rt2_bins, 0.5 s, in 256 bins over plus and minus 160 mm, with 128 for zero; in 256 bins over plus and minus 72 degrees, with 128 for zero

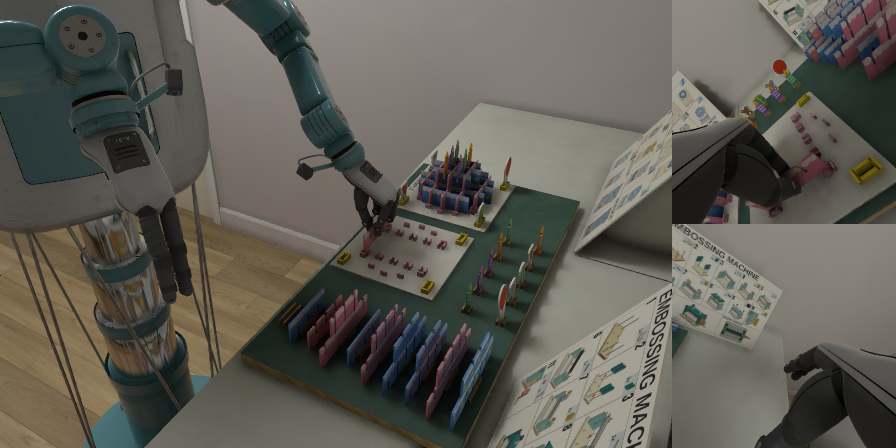R 473 19 329, 0 0 -100, 100 0 0, 96, tips 15 -12 123, 21 106 124, 4 106 125. L 222 445 60, -3 4 -100, -81 -58 0, 0, tips 15 -38 125, 17 -51 125, 6 -45 63. Base. Camera 1008 -53 710, -73 38 -56, 48 88 -3

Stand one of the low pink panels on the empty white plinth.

0 128 128 128 128 128 128 0 128 128 128 128 128 128 128 128 128 129 126 122 128 128 128 254 128 128 128 128 128 128 128 128 128 128 128 128
